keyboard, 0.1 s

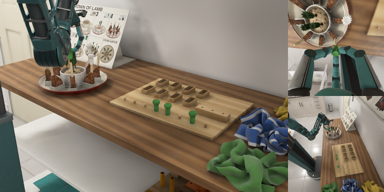R -290 362 1295, -1 100 1, 41 1 -91, 20, tips 0 -20 152, 16 9 152, -15 8 152. Base. Camera 1415, 0 40 92, 100 1 0

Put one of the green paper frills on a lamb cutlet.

> x15
